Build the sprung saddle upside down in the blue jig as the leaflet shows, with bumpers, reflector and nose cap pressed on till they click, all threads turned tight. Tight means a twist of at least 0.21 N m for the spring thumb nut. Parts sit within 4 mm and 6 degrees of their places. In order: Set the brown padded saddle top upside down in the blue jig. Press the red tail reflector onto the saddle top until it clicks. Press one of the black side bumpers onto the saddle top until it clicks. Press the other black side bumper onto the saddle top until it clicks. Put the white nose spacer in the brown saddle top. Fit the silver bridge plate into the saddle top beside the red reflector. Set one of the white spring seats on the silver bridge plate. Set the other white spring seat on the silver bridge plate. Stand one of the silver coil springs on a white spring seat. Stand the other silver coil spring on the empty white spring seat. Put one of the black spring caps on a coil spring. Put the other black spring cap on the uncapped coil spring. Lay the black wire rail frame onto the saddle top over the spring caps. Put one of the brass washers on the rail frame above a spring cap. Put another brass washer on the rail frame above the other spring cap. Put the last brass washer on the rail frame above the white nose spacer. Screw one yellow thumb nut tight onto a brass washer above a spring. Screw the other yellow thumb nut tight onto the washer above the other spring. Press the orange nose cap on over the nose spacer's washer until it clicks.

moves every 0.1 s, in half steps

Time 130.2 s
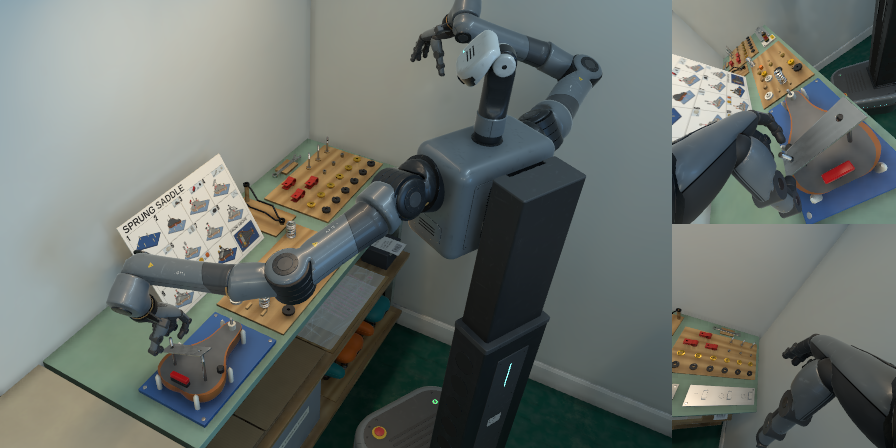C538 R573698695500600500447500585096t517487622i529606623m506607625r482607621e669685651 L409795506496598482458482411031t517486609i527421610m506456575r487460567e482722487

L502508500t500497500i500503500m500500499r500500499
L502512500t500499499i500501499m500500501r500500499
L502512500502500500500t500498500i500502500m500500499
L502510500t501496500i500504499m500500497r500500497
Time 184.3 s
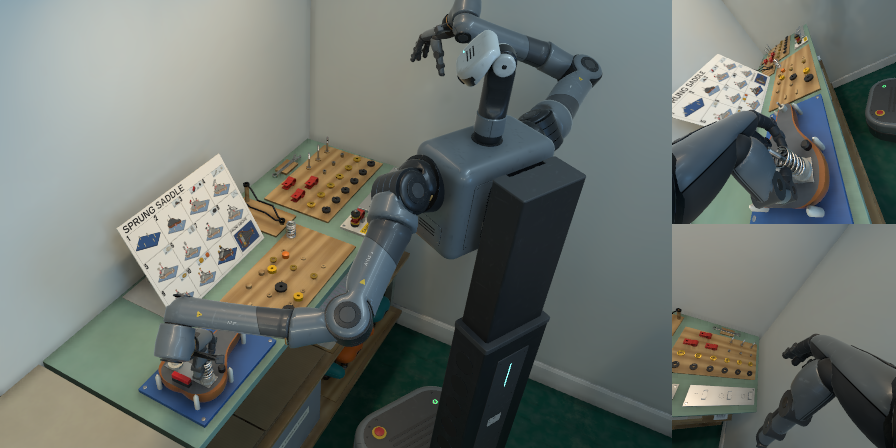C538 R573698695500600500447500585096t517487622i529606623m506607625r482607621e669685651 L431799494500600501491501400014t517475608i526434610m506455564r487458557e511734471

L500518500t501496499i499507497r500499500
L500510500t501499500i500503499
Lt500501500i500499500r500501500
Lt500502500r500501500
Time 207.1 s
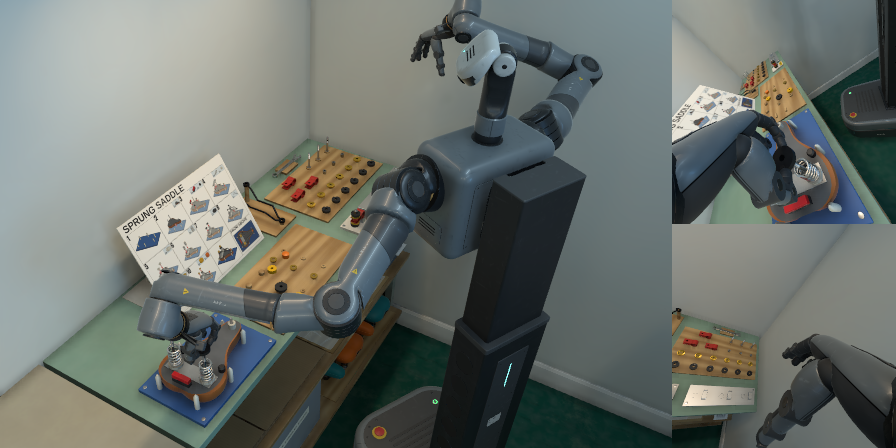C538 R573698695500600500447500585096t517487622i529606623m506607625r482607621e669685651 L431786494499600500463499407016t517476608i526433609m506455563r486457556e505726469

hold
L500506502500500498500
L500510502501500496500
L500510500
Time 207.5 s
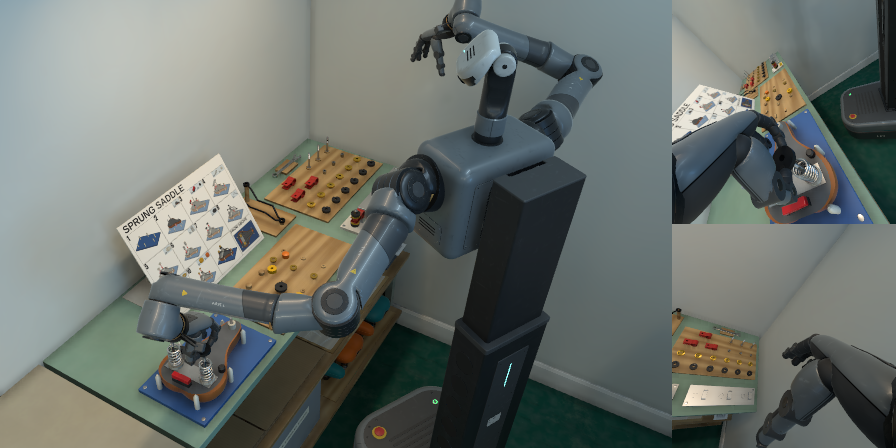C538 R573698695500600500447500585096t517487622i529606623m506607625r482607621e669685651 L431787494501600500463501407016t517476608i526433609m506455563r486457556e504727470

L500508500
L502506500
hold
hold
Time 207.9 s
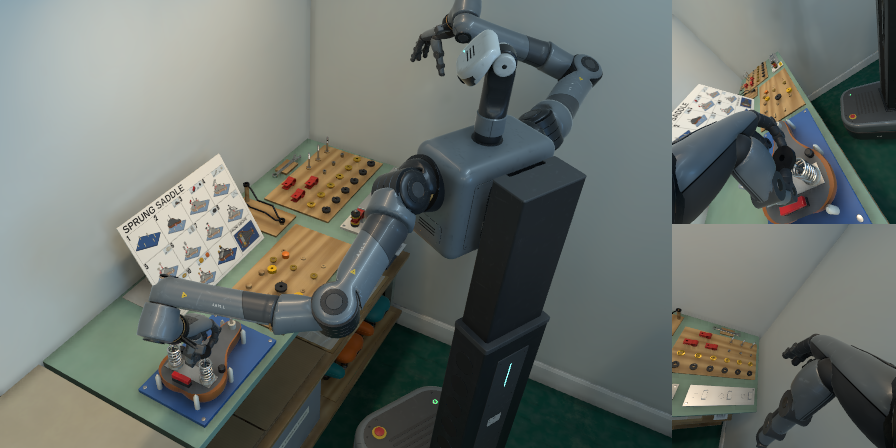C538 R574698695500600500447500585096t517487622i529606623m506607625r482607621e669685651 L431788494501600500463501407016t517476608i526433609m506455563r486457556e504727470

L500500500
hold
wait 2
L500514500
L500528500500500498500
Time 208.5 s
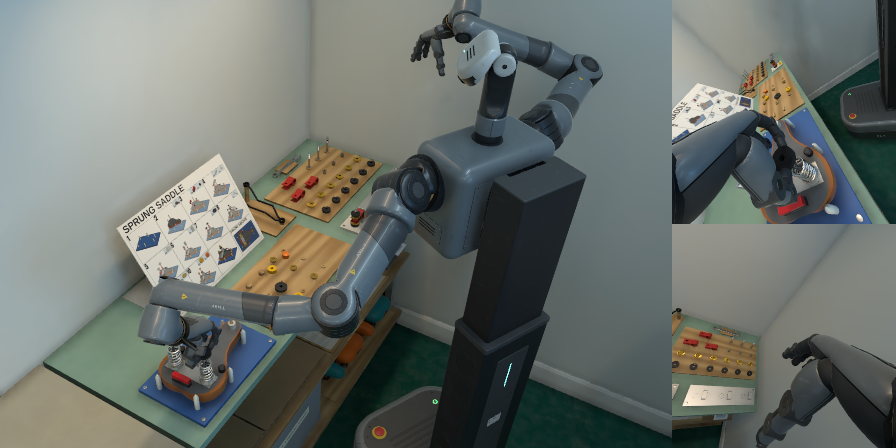C538 R574698695500600500447500585096t517487622i529606623m506607625r482607621e669685651 L431790494501600500463501407016t517476608i526433609m506455563r486457556e504727471

L498534500
L498530502
L500524500t503493498
L500516500t502495498i499506497
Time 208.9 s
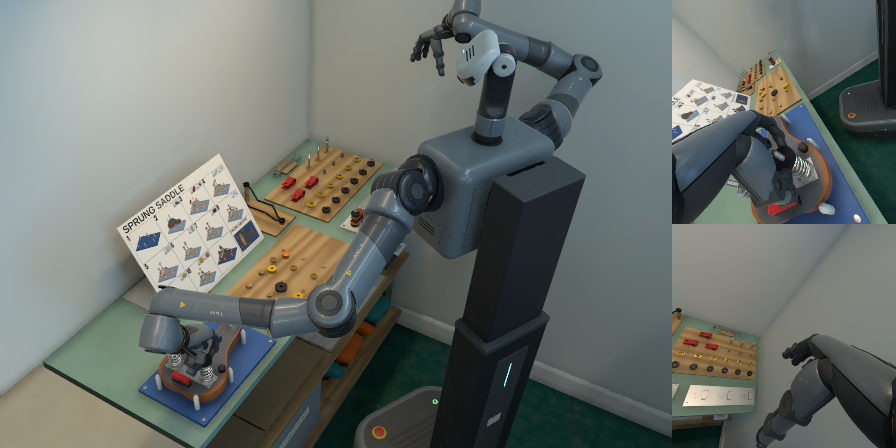C538 R573698695500600500447500585096t517487622i529606623m506607625r482607621e669685651 L431796494502600500463501407016t517476608i526433609m506455563r486457556e503730473

L500508500t501498499i500502499
Lt499500500i500499500
Lt499502500i500499500
Lt499503500i500499500
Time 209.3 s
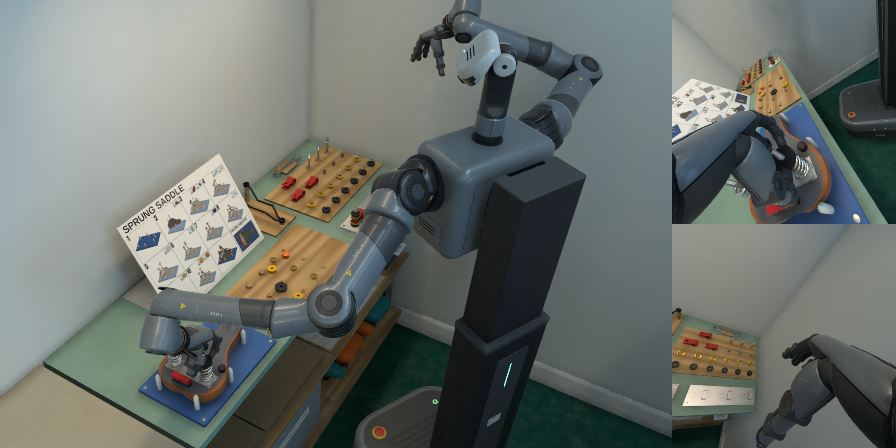C538 R573698695500600500447500585096t517487622i529606623m506607625r482607621e669685651 L431797494502600500463501407018t517477608i526431609m506455563r486457556e502730473

Lt500503500i500498500
Lt500506501i501495500m500500502r500501502
Lt500504500m500501506r500501505
Lt500501500m500502507r500503506
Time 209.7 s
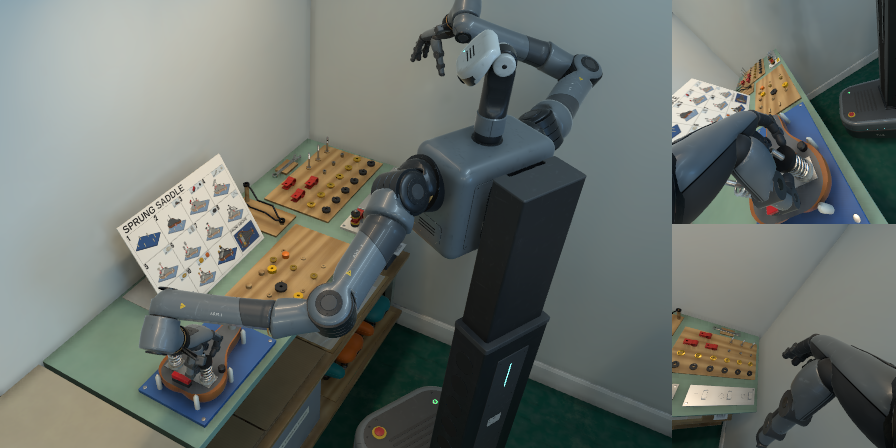C538 R573698695500600500447500585096t517487622i529606623m506607625r482607621e669685651 L431797494502600500463501407025t517483608i526426609m506456567r487458559e502730473

Lt501499499m500501507r500502506
Lm500500506r500501505
Lr500500504
hold
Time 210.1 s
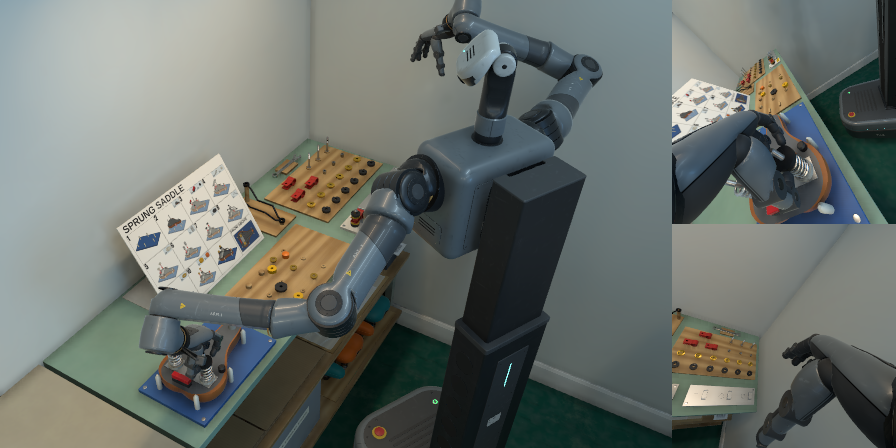C538 R573698695500600500447500585096t517487622i529606623m506607625r482607621e669685651 L431797494502600500463501407024t517482608i526426609m506456574r487460566e502730473

Lr500500502
Lm500500501
L500496500t500503500i500498500
L500482500i500497499
L502464500
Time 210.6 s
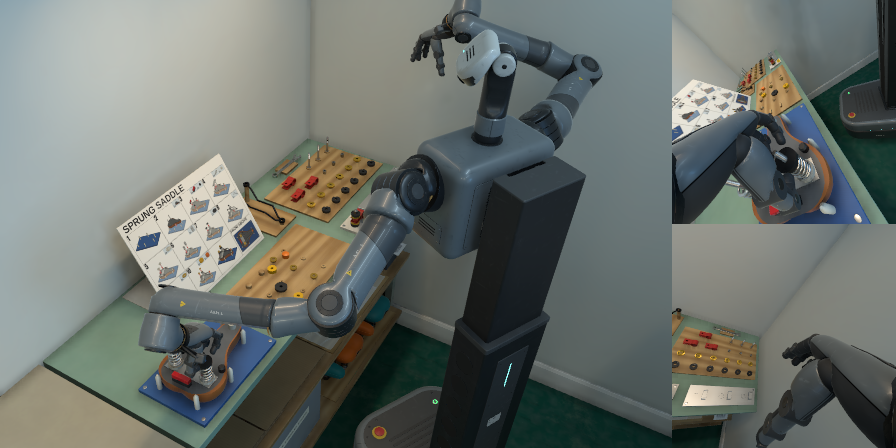C538 R573698695500600500447500585096t517487622i529606623m506607625r482607621e669685651 L431794494502600500464501407027t517484608i527424609m506457575r487460567e503730473

L503446504i500498500
L508440515500502500500
L520452544500514500500e508480485
L530472571500526500500e501490494
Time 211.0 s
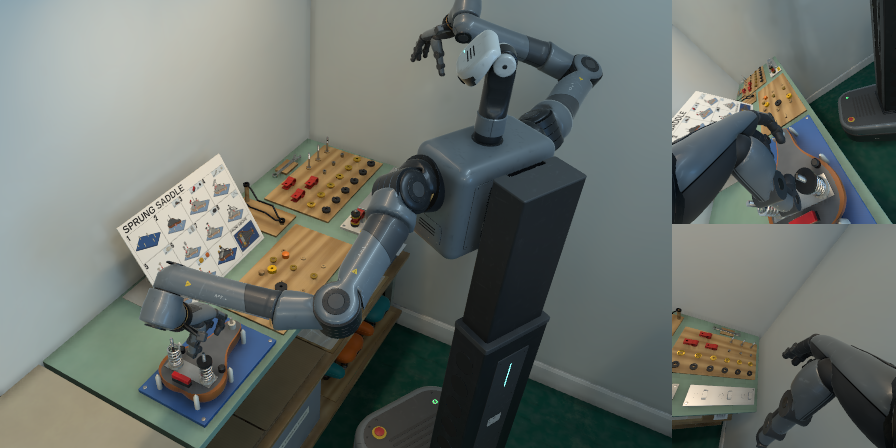C538 R574698695500600500447500585096t517487622i529606623m506607625r482607621e669685651 L434783500501600500457500410028t517484608i527422609m506457575r487460567e505726469

L536500588500532498500
L539524594500534498500
L540534597500534500500
L539534596502534500500
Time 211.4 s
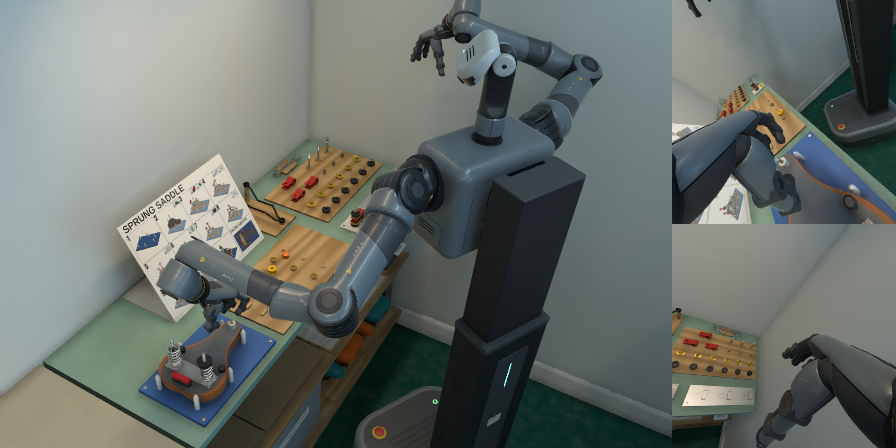C538 R573698695500600500447500585096t517487622i529606623m506607625r482607621e669685651 L442788521501600499435500424028t517484608i527422609m506457575r487460567e503728471

L539532594502532500500
L539532594502532500500
L539534594500532500500
L539534596500532500500
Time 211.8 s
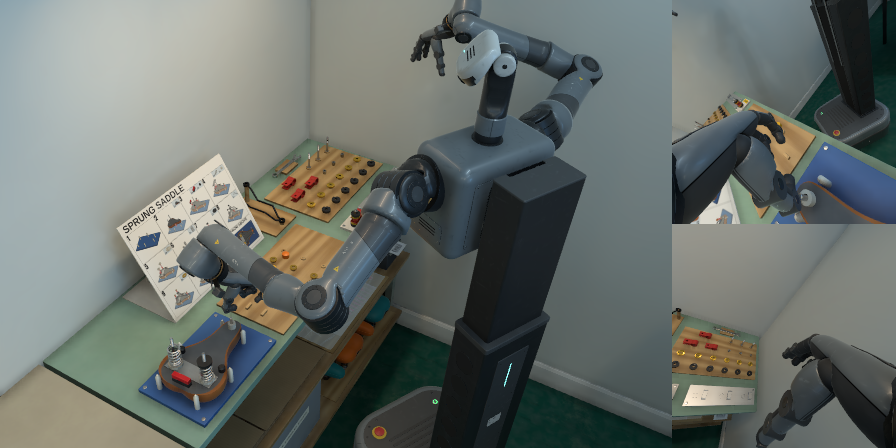C538 R574698695500600500447500585096t517487622i529606623m506607625r482607621e669685651 L451796542502600498418500442028t517484608i527422609m506457575r487460567e498733478

L539534596502532500500
L541532595502532500500
L541532593502532502500
L541534593502532502500
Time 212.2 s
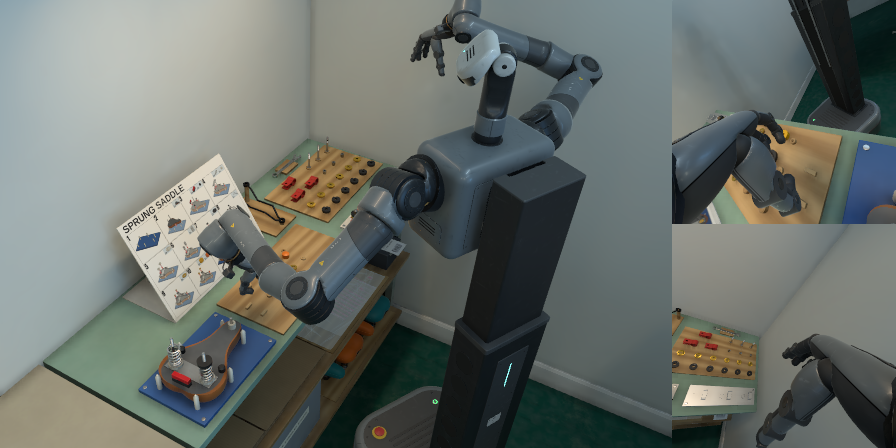C538 R573698695500600500447500585096t517487622i529606623m506607625r482607621e669685651 L460803563501600499407500464028t517484608i527422609m506457575r487460567e490738490

L539534592500532500500
L539532592500532500500
L536528584502528502500
L530526569502524502500
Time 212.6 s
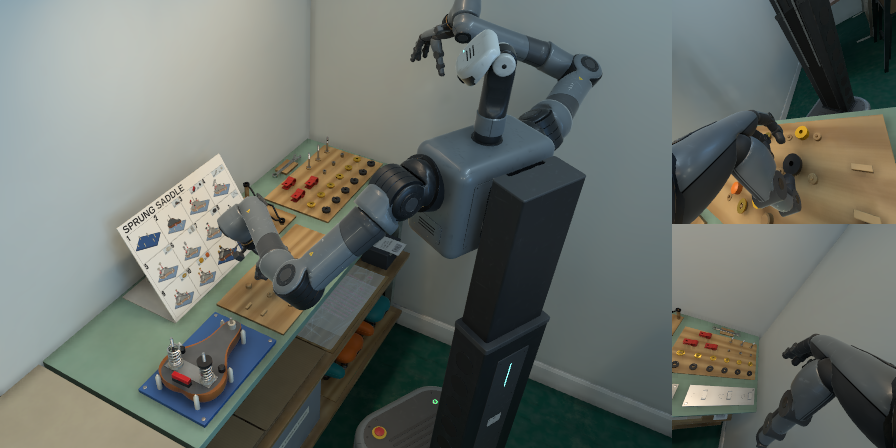C538 R573698695500600500447500585096t517487622i529606623m506607625r482607621e669685651 L468810582500600499401500486028t517484608i527422609m506457575r487460567e485745506

L518528542500516500500
L509526519500506500500
L503518508
L503510504
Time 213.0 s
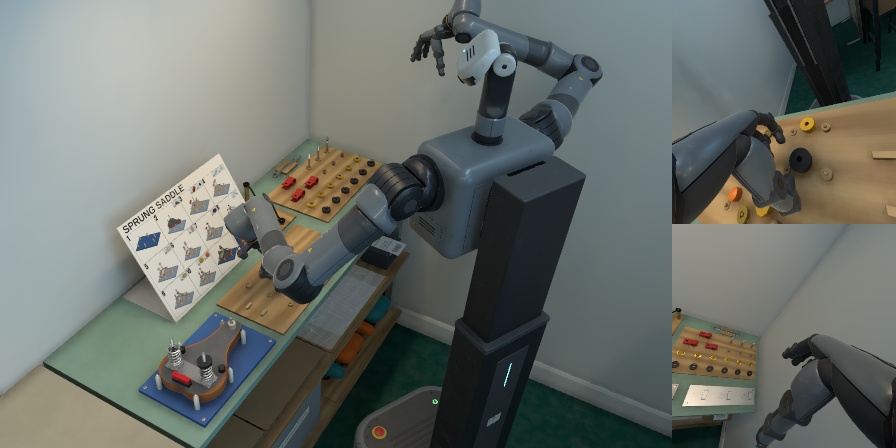C538 R573698695500600500447500585096t517487622i529606623m506607625r482607621e669685651 L470815586501600499400500491028t517484608i527422609m506457575r487460567e485747513

L500504500
hold
L500500500500502500500
hold
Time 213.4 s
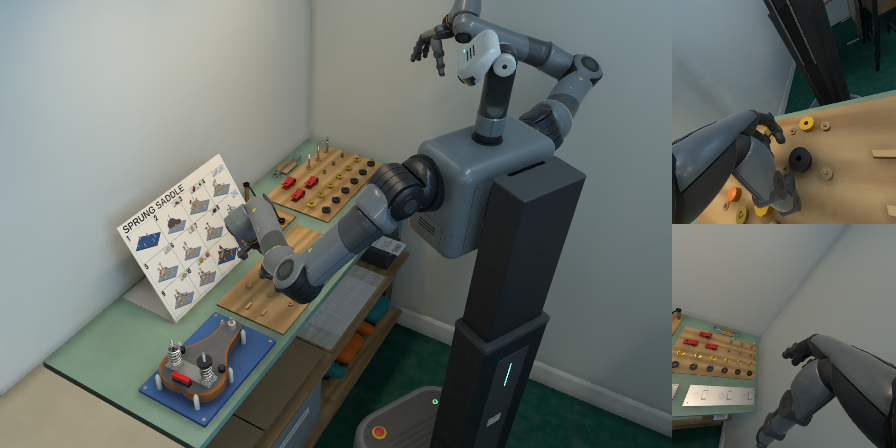C538 R573698695500600500447500585096t517487622i529606623m506607625r482607621e669685651 L470816586500600499400500492028t517484608i527422609m506457575r487460567e485747513

hold
L501508490
L501518480
L502520482
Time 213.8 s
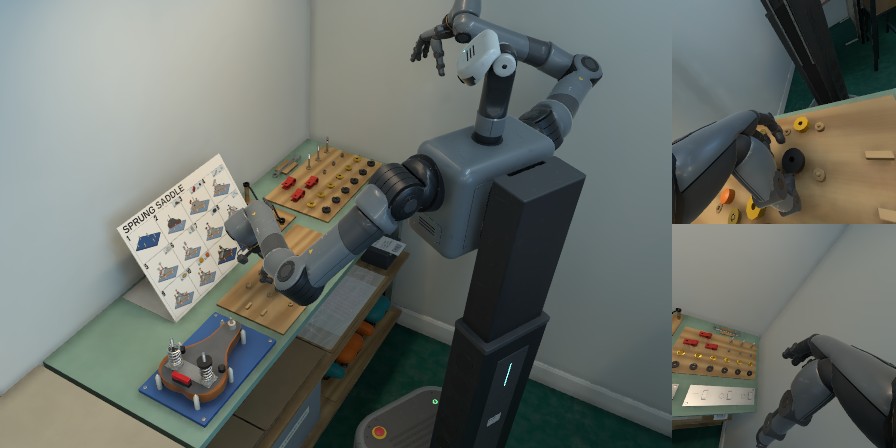C538 R573698695500600500447500585096t517487622i529606623m506607625r482607621e669685651 L470818584500600499400500492028t517484608i527422609m506457575r487460567e485748512

L501518490
L501518496
L502518498
L500510500
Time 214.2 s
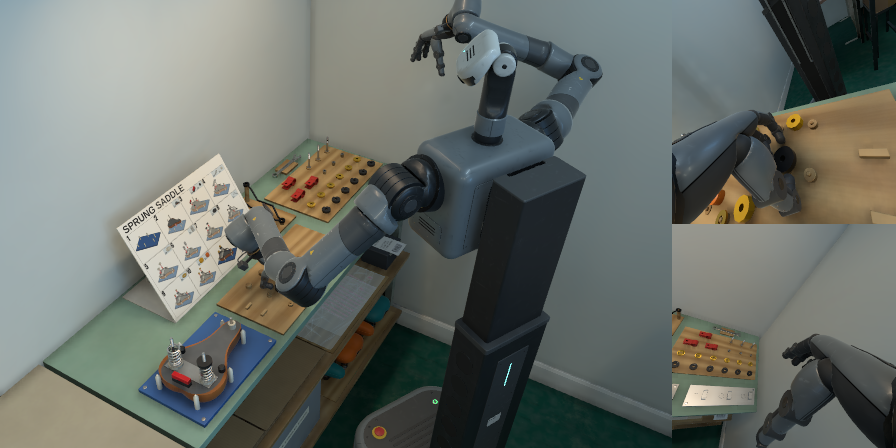C538 R573698695500600500447500585096t517487622i529606623m506607625r482607621e669685651 L471822583501600499400501492028t517484608i527422609m506457575r487460567e486748512

L500502500
hold
Lt500497500i500503500
Lt500495500i500505500
hold
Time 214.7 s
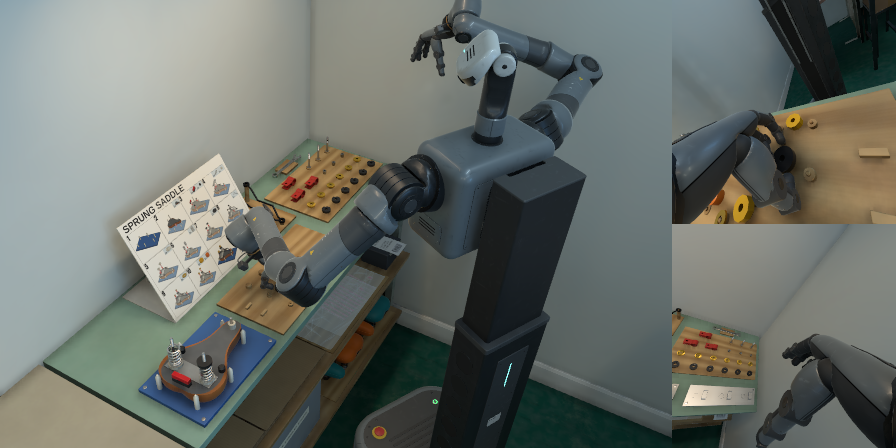C538 R573698695500600500447500585096t517487622i529606623m506607625r482607621e669685651 L471822583501600499400500492025t517482608i527425609m506457575r487460567e486748512

Lt500496500i500505500
Li500505500
Lt500498500i500505500
Lt500498500i500502500
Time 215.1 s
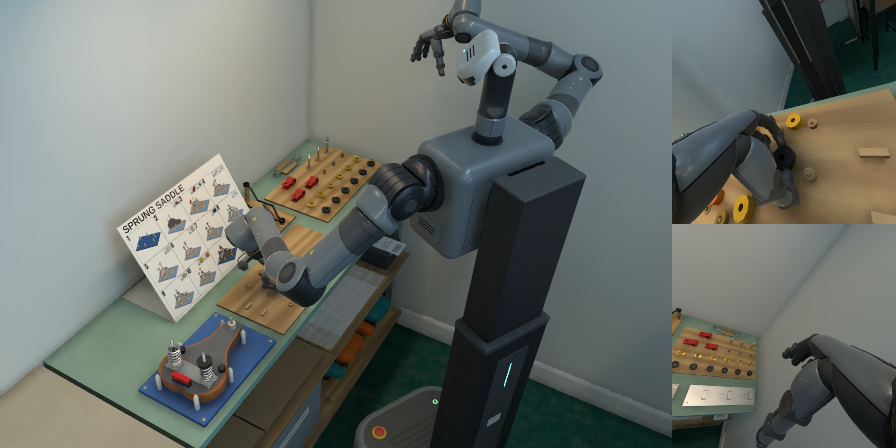C538 R573698695500600500447500585096t517487622i529606623m506607625r482607621e669685651 L471822583501600499400500492019t517479608i526430609m506457575r487460567e486748512

Lt500500499i500502499m500500499r500500499
Lt500498499i500504498m500500497r500500497
Lt501495498i500506497
Lm500500497r500500497
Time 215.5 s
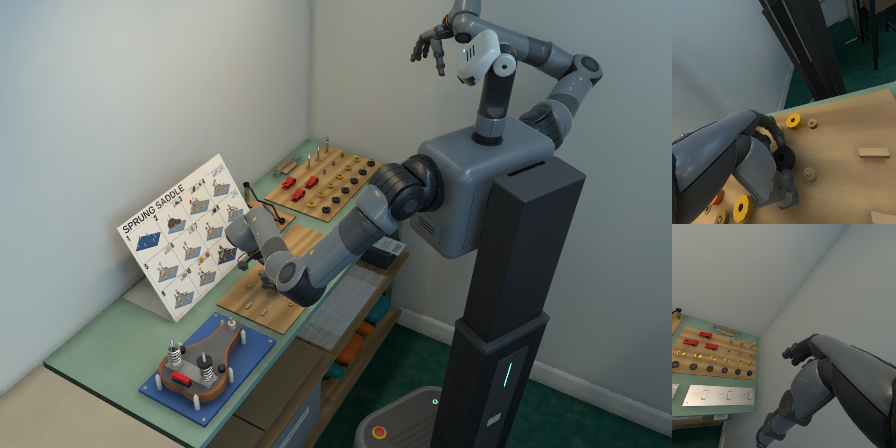C538 R573698695500600500447500585096t517487622i529606623m506607625r482607621e669685651 L471822583501600499400500492018t517478607i526431608m506456573r487460564e486748512

Lt501493499i500507498m500500497r500500497
Lm500500497r500500497
Li499508498m500500497r500500497
Lt501493498m500500497r500500497
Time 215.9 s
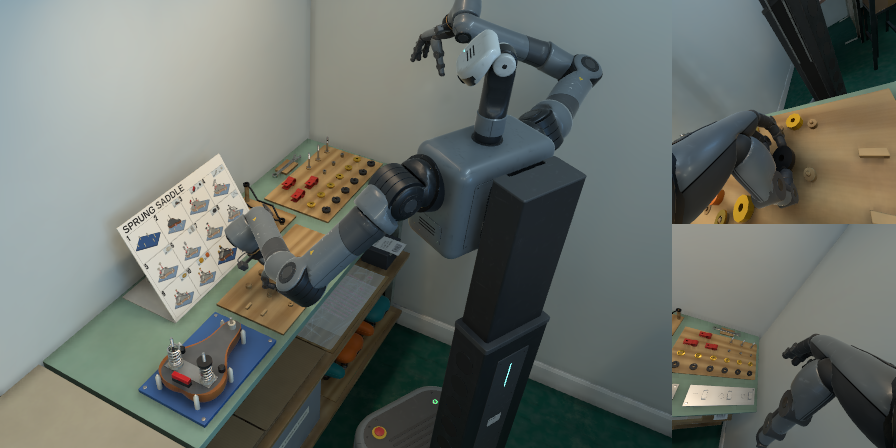C538 R573698695500600500447500585096t517487622i529606623m506607625r482607621e669685651 L471822583500600499400500492016t517477608i526432609m506456569r487460561e486748512

L500498500m500500497
L500486500m500500497r500499498
L498474498502498500500m500500497r500499498
L490466487502494500500t501496499i499505498
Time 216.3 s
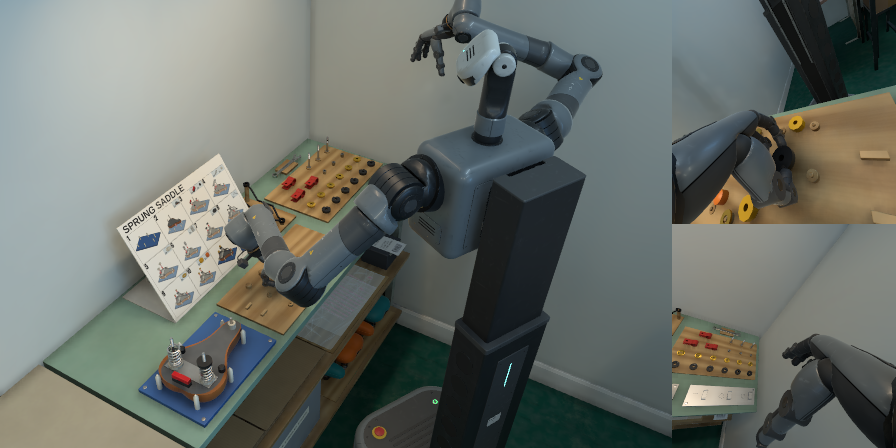C538 R573698695500600500447500585096t517487622i529606623m506607625r482607621e669685651 L470819583500600499400500492016t517477607i526432609m506456566r487459558e486748511

L480462470500488500500t501498499i500504499m500499498r500499499
L465464450500482500500m500499500
L453468436500474500500r500499501
L445468427500470500500m500500501
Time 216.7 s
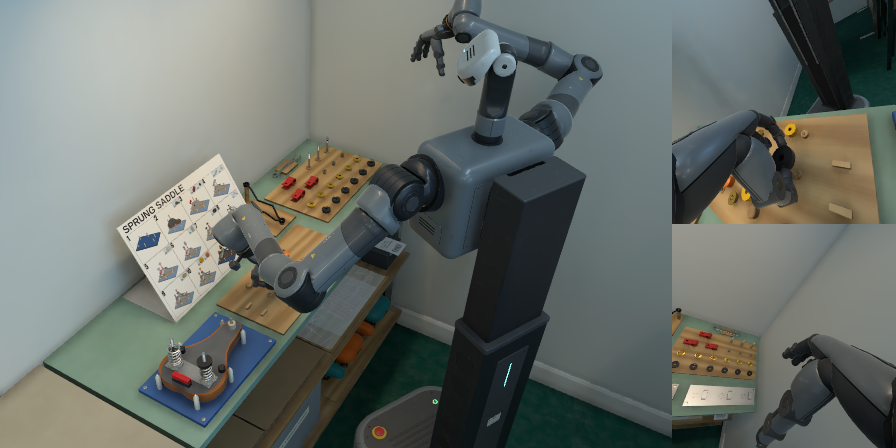C538 R574698695500600500447500585096t517487622i529606623m506607625r482607621e669685651 L463811573500600500402500478017t517477608i526431609m506455564r487458557e486743501

L441466423500468500500m500500501
L439466422500468500500t501497499i499506498
L439466422500468500500t501496499i499507497m500500499r500500499
L440466419498468500500
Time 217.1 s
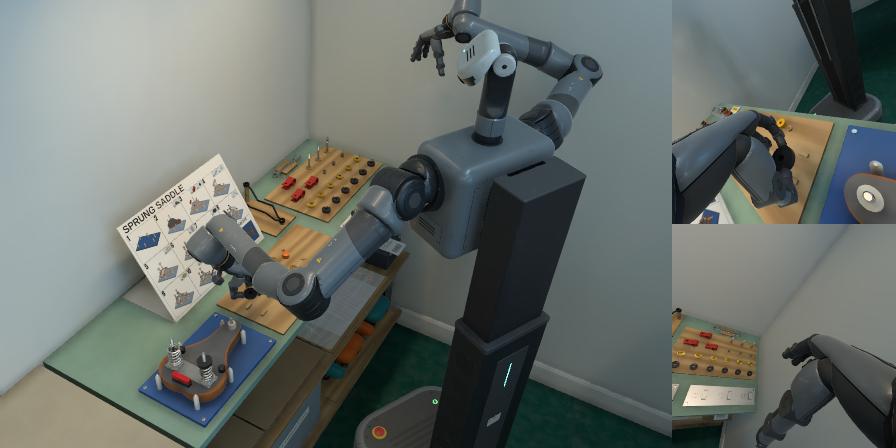C538 R573698695500600500447500585096t517487622i529606623m506607625r482607621e669685651 L450804556500600500411500455017t517477607i526431609m506455565r487458558e489736490

L440466419498468500500t501495499i499508497r500499498
L439464422500468500500t502494498
L438464420500468500500
L441466421500468500500
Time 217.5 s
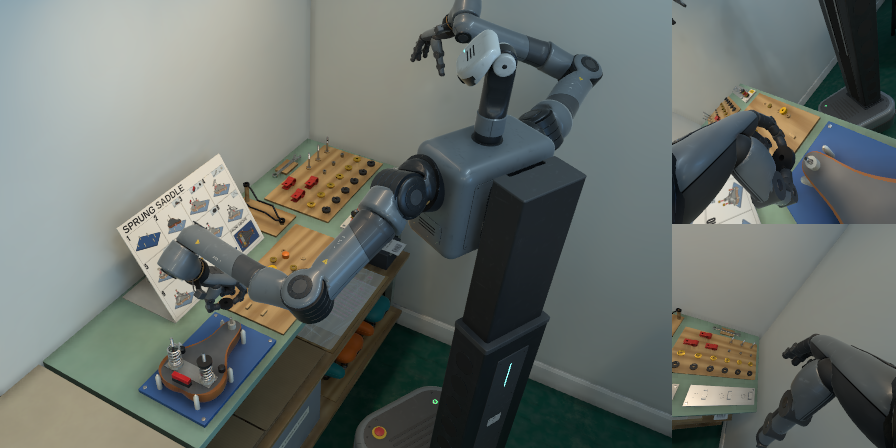C538 R573698695500600500447500585096t517487622i529606623m506607625r482607621e669685651 L436796538500600500425500434016t517477608i526432609m506455564r486457556e490731484

L441466421500468500500i499508497
L441466421498468500500e494474489
L441464421498468500500t501496499i499506498m500499499e489472493
L441466423498468500500t501498500i500504499e488476500
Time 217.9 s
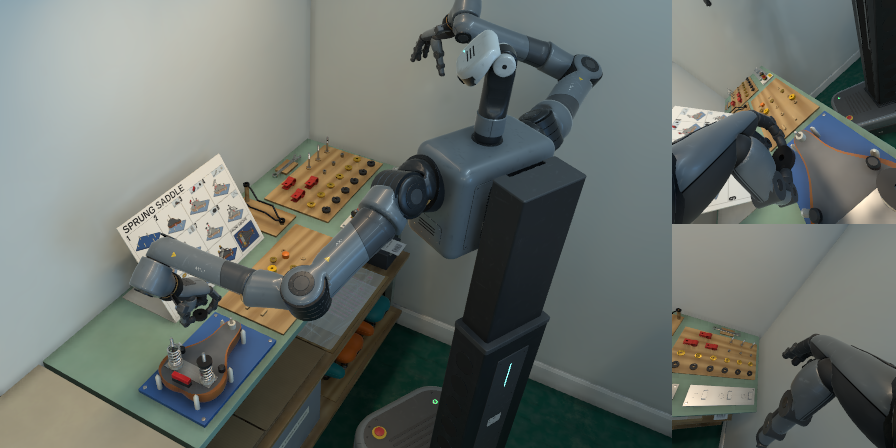C538 R573698695500600500447500585096t517487622i529606623m506607625r482607621e669685651 L423788521500600500443500418016t517477607i526432609m506455564r486457556e489726481

L443468425498468502500t501497499m500500501r500500501
L451474434500472502500i499506498m500500501
L458482445500476500500t501495498i499507497
L476504469498486500500m500500499
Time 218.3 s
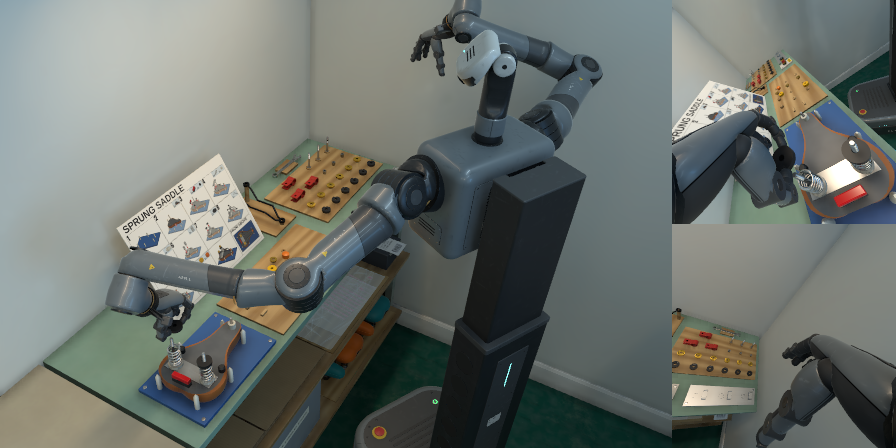C538 R573698695500600500447500585096t517487622i529606623m506607625r482607621e669685651 L412783506500600500462500407017t517477608i526431609m506455564r486457557e485723483

L490518487r500500499
L497520496t501496499i499506498
L498510500t501498499i499504498
L500504500m500500501r500501501
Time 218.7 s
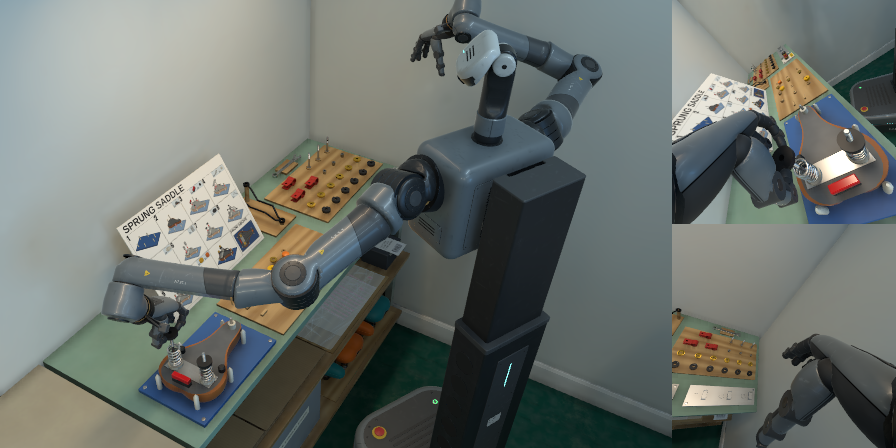C538 R573698695500600500447500585096t517487622i529606623m506607625r482607621e669685651 L411786504500600499464499407017t517477608i526432609m506455563r486457556e484723485

Lm500500502
Lr500501502
hold
hold
L500504500502500500500
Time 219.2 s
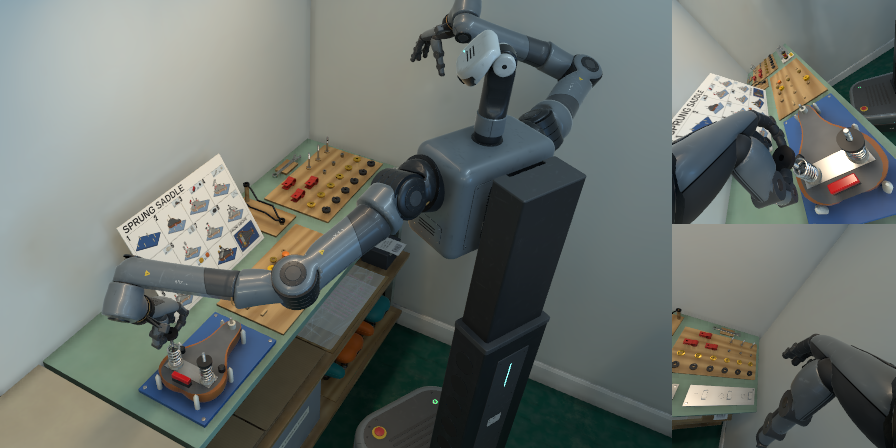C538 R573698695500600500447500585096t517487622i529606623m506607625r482607621e669685651 L411786504500600499464499407017t517477608i526431609m506455565r487458558e484723485

L500508500
L500508500502500498500
L500508500
hold
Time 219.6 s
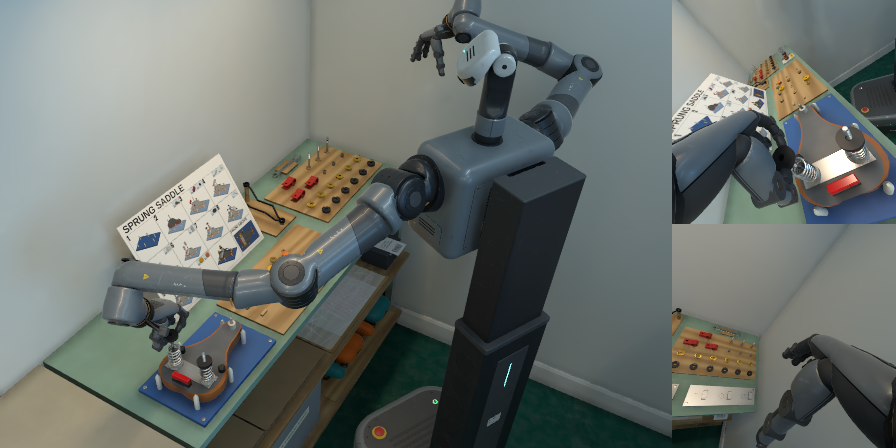C538 R573698695500600500447500585096t517487622i529606623m506607625r482607621e669685651 L411788504501600500464501407017t517477608i526431609m506455565r487458558e483724487

L502502500
hold
hold
hold
